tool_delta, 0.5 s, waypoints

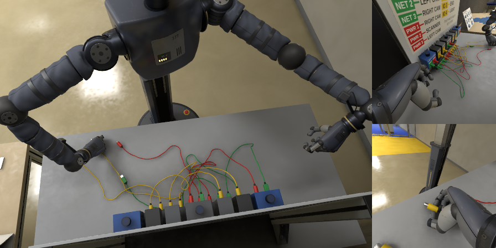R -442 1111 387, -30 91 29, 71 0 70, 6, tips 18 32 106, 18 61 108, 6 44 74, -10 40 66, -21 39 59. L 443 811 301, -41 88 23, 49 0 87, 16, tips 17 -25 106, 17 -69 107, 7 -44 74, -10 -40 66, -22 -40 59. Base. Camera 1108, 1 91 41, 100 -1 0

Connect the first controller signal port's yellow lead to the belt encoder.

R501500499501501499494t501508496i502489495m500500497r500500497l500500497 L500501501500500499501t500500500i500500500m500500500r500499501l500500499
